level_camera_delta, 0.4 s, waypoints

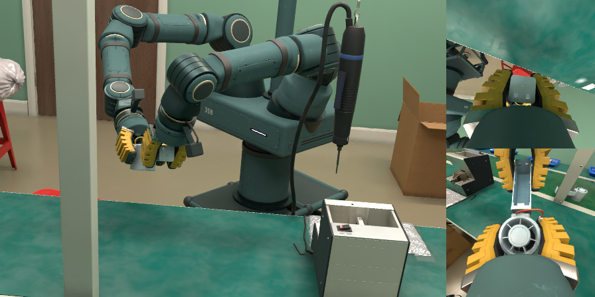R -128 490 1125, 42 34 -85, -84 -22 -50, 51. L -89 457 1044, -28 92 27, -91 -16 -38, 27. Camera 615, 3 38 93, 100 -7 0

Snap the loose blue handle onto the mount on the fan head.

R501500500500501500490 L502466501501500500478
